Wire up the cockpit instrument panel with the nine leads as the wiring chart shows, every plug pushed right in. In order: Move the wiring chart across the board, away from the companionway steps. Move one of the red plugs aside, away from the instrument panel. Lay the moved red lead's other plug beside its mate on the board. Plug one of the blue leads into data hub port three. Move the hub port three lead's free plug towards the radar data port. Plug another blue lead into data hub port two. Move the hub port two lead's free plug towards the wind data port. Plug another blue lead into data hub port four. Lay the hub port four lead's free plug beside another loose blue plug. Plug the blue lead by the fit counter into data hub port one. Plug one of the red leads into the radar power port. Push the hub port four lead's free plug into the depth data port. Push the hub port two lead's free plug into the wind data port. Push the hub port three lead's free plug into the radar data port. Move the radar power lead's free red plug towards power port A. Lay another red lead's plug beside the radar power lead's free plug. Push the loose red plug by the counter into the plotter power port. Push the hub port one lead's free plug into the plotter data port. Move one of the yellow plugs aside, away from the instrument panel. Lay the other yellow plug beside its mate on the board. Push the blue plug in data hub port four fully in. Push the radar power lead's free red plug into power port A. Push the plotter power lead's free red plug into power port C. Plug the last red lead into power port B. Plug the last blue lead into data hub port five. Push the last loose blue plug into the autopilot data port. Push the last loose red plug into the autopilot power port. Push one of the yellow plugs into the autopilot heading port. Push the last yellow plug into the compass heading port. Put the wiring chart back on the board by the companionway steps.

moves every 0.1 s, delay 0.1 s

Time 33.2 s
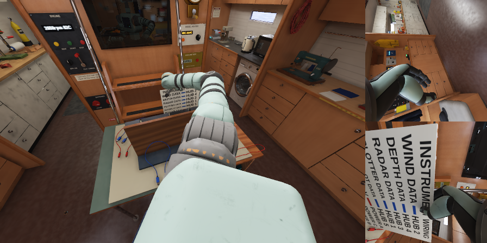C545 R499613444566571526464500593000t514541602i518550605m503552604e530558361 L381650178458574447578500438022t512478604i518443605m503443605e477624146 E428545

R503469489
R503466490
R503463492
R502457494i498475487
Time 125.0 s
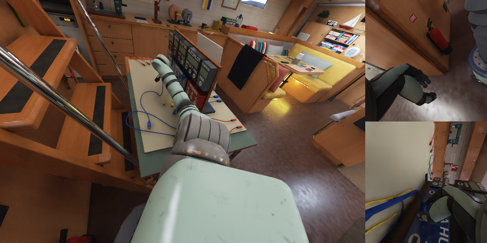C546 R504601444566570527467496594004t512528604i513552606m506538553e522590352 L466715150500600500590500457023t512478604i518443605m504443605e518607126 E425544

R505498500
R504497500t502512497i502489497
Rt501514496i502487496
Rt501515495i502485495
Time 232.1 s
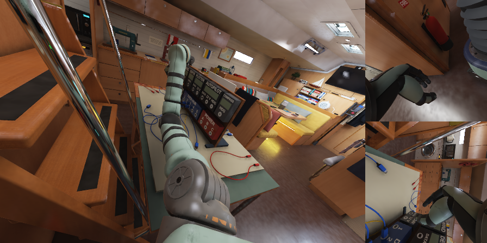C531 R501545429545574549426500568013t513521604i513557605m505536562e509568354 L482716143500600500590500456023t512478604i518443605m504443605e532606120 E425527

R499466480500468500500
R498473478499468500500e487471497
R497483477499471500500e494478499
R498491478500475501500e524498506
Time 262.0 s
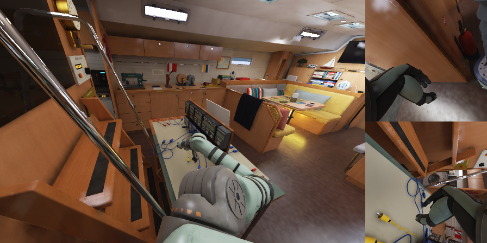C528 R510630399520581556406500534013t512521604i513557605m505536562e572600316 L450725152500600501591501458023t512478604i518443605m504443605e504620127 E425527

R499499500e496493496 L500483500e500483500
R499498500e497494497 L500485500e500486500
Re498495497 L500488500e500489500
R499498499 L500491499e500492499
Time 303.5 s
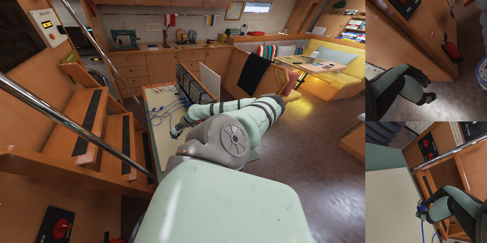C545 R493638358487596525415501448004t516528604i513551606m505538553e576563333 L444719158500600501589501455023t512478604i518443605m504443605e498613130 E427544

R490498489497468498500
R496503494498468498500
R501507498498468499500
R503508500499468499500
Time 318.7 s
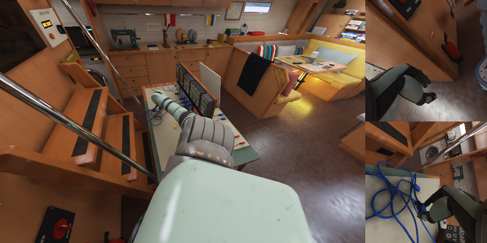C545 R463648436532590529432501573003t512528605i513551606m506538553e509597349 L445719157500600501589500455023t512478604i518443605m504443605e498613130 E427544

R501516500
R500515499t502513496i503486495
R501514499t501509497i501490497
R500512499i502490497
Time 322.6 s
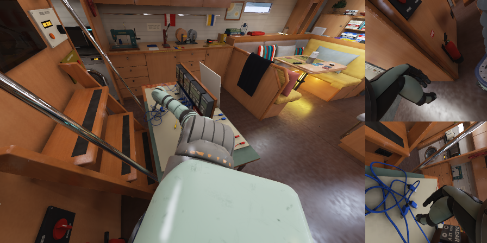C545 R464642437531591529432500573013t513521605i513557605m506537562e511596351 L445719157500600501589500455023t512478604i518443605m504443605e498613130 E427544

R499492494501499499500
R497484487501498498500
R494474477502497498500
R492465469503497497500
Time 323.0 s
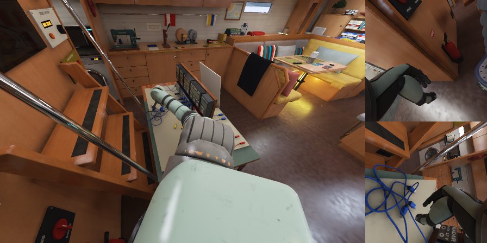C545 R463637433532590531431500572013t513522605i513557605m506537562e513597350 L445719157500600501589500455023t512478604i518443605m504443605e498613129 E427544

R491459464503496497500
R491457462503496496500
R490456461503496496500
R489456462503496496500
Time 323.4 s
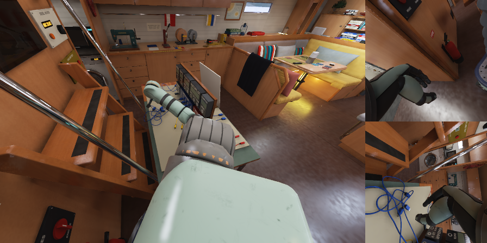C545 R459620418534586538426499567013t513522605i513557605m506537562e519600347 L444719157500600501589501455023t512478604i518443605m504443605e498613130 E427544

R489456462503496496500e494500501
R490455461504496496500
R490455461504495496500
R489456461503495496500
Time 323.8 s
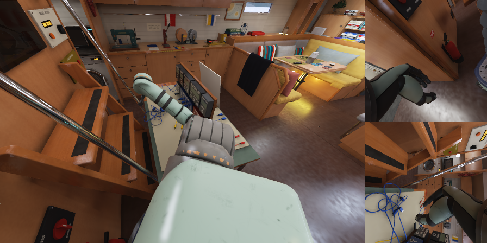C545 R455600402535582546422499562013t513522605i513557605m506537562e517601347 L445719157500600501589501455023t512478604i518443605m504443605e498613130 E427544

R489456461503496496500
R489456462503496496500
R490458464504496497500
R491461467504497497500e424509463
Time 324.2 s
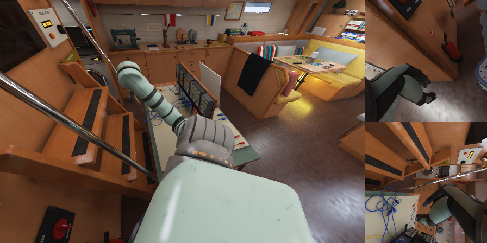C545 R450582385535577553417500556013t513522605i513557605m506537562e503602345 L445719157500600501589500455023t512478604i518443605m504443605e498613130 E427544

R493470475503498497500e425507455
R494481482e448499465
R497490490500499498500e474498482
Re491499494
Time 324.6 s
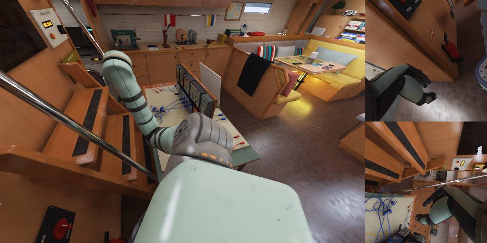C545 R448571376535575556415500553013t513522605i513557605m506537562e476604331 L445720158500600501589500455023t512478604i518443605m504443605e499613130 E427544

hold
hold
hold
hold
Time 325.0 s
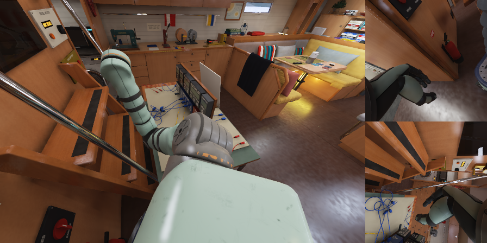C545 R448571376535575556415500553013t513522605i513557605m506537562e473604329 L445719157500600501589501455023t512478604i518443605m504443605e498613130 E427544

B497502500
B486509500
B473517500
B465521501
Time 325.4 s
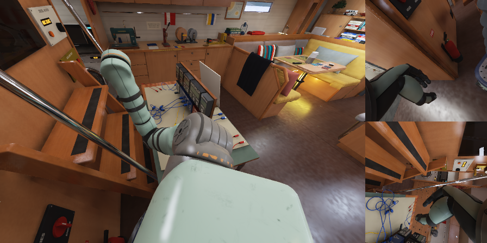C545 R449572375536575556415501553013t513522605i513557605m506537562e475603328 L446719156500600500589500454023t512478604i518443605m504443605e500613129 E427544

B464522501
B470518500
B482510500
B493502500
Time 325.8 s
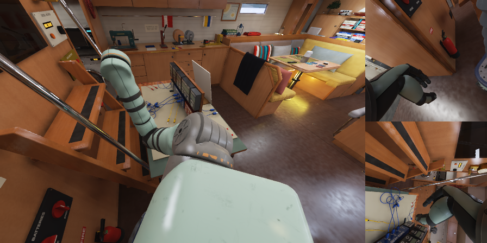C544 R447569376535574557415499553013t513522605i513557605m506537562e471604332 L443720159499600501589501455023t512478604i518443605m504443605e496613133 E427544

B495496500
B491491499
B485488498
B480485498
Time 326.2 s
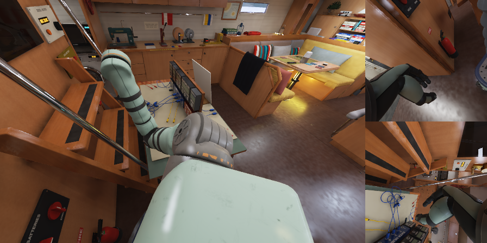C545 R448572376536574556415501553013t513522605i513557605m506537562e476603328 L446719157501600500589500454023t512478604i518443605m504443605e501613128 E427544

B474481498
B469477497
B466473497
B462470497
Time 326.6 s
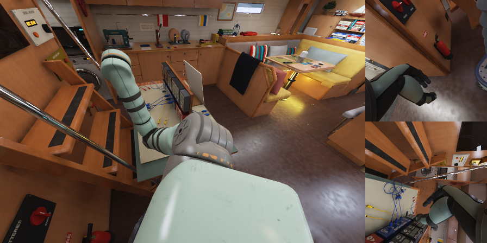C545 R448570376536574557415500553013t513522605i513557605m506537562e471604329 L445720158500600501589501455023t512478604i518443605m504443605e497613130 E427544

B458468496
B455465495
B452463495
B448461495
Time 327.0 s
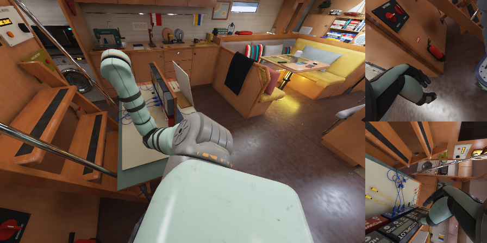C545 R448571376536574557415501553013t513522605i513557605m506537562e471604328 L445719158500600501589500454023t512478604i518443605m504443605e496613129 E427544

B446460495
R502499501 B445458495
B444457495
B444457495
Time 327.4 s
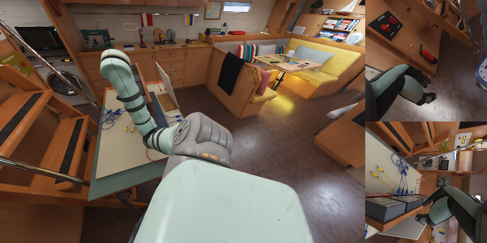C545 R448571376536574557415500553013t513522605i513557605m506537562e470604328 L445719158500600501589500455023t512478604i518443605m504443605e495613129 E427544

B443457495
B443456495
B444457495
B445458495
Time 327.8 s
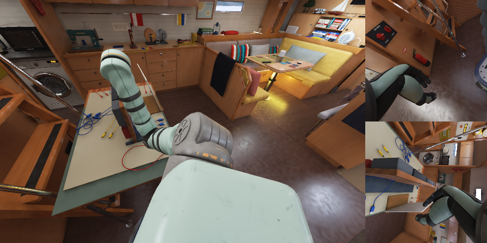C545 R448571376536574556415500553013t513522605i513557605m506537562e470604328 L445719158500600501589501455023t512478604i518443605m504443605e495613129 E427544

B447460495
B449461495
B451463495
B454465495
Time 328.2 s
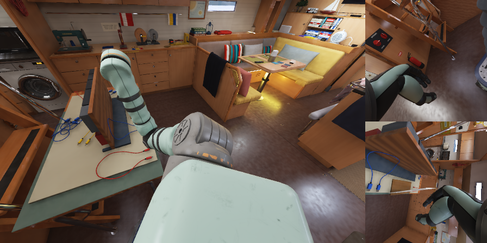C545 R448571376535575556415500553013t513522605i513557605m506537562e470604328 L444719157500600501589501455023t512478604i518443605m504443605e495613129 E427544

B458468496
B462471497
B466474497
B470477497
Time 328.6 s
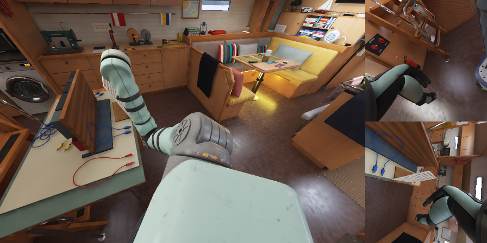C545 R447571376535575556415500553013t513522605i513557605m506537562e470604328 L444719157500600501589501455023t512478604i518443605m504443605e495613129 E427544

B475481498
B479484498
B484488498
B490492499
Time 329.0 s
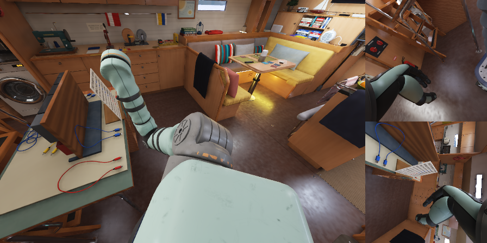C545 R447571376535575556415500553013t513522605i513557605m506537562e473604329 L444719157500600501589501455023t512478604i518443605m504443605e498613130 E427544

B495496500
B498496502
B499490506
B498479512
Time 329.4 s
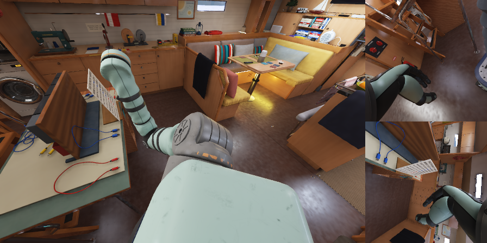C545 R448570376536574557415500553013t513522605i513557605m506537562e474604330 L445720158500600501589501455023t512478604i518443605m504443605e498613130 E427544

B497469518
B496460523
B495451527
B494444531
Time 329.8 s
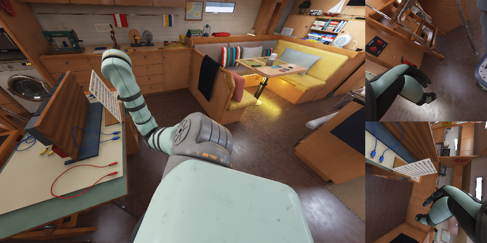C545 R448570377536574557415500553013t513522605i513557605m506537562e474604329 L445719159500600501589500454023t512478604i518443605m504443605e497613129 E427544

B494440534
B494437536
B494434538
B494434538
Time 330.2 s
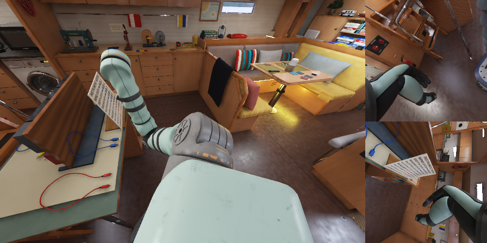C545 R448570376536574557415500553013t513522605i513557605m506537562e473604327 L445719158500600501589501455023t512478604i518443605m504443605e495613127 E427544

B494436536
B494440534
B495445531
B495452527
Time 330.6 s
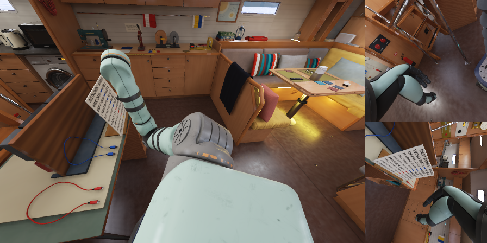C545 R447571376535575556415500553013t513522605i513557605m506537562e473603328 L444719157500600500589501455023t512478604i518443605m504443605e498613129 E427544

B496461522
B497470517
B498479512
B499490506
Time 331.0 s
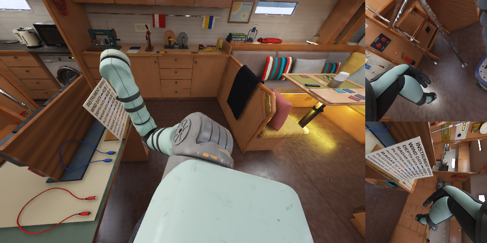C545 R447571375535575556415500553013t513522605i513557605m506537562e472603326 L444719156500600500589500455023t512478604i518443605m504443605e497613127 E427544

B499497502
B500496501
B500492502
B499488504
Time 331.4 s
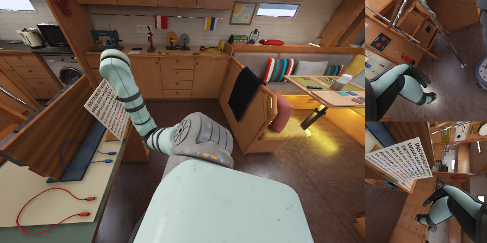C545 R448570376536574557415500553013t513522605i513557605m506537562e473603330 L445720158500600501589501455023t512478604i518443605m504443605e498613131 E427544

B499484506
B499480507
B499476509
B499473510
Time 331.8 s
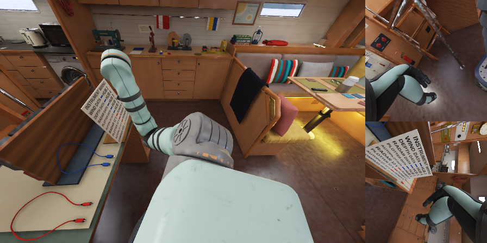C545 R448571376536574556415501553013t513522605i513557605m506537562e474604328 L445719158500600501589501455023t512478604i518443605m504443605e498613129 E427544

B499469511
B499465513
B498462514
B498458515
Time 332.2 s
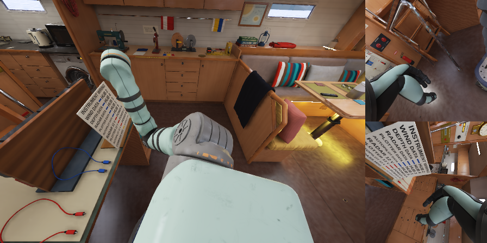C545 R448570376536574557415500553013t513522605i513557605m506537562e474604328 L445720158500600501589501455023t512478604i518443605m504443605e497613129 E427544

B498455516
B498452517
B498449518
B499446519
